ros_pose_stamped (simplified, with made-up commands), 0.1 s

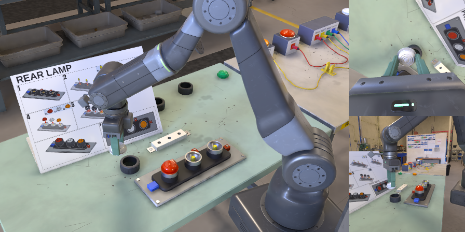R 396 379 968, 0 0 -100, 88 -48 0, 40. Base. Camera -429 561 1700, 74 -32 -60, -38 -92 2
pose: {position: {x: 0.3964, y: 0.3790, z: 0.9684}, orientation: {x: 0.859, y: 0.512, z: 0.001, w: 0.001}}
gripper: {position: 0.0401}
base: {forward: 0.0000, left: 0.0000, turn_left: 0.000}

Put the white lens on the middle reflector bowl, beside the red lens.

pose: {position: {x: 0.3785, y: 0.3253, z: 0.9738}, orientation: {x: 0.859, y: 0.512, z: -0.001, w: 0.002}}
gripper: {position: 0.0344}
